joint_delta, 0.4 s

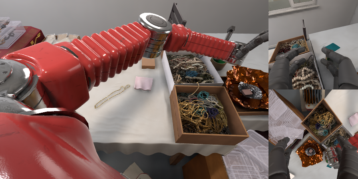R joints 97 7 -65 74 85 -115 -24, 544 3 319, 0 0 -100, 0 100 0, 126, tips 18 -74 147, 18 74 147, -18 74 147, -18 -74 147. L joints 87 13 -102 55 -156 74 0, 817 226 153, 73 53 -42, 52 -84 -15, 44, tips 18 30 147, 18 -30 147, -18 -30 147, -18 30 147. Torso joints 385. Camera 97 56 544, 45 46 -77, 72 -70 0

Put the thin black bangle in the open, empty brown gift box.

L502474447431536446508486t500493500i500506500m500506500r500494500
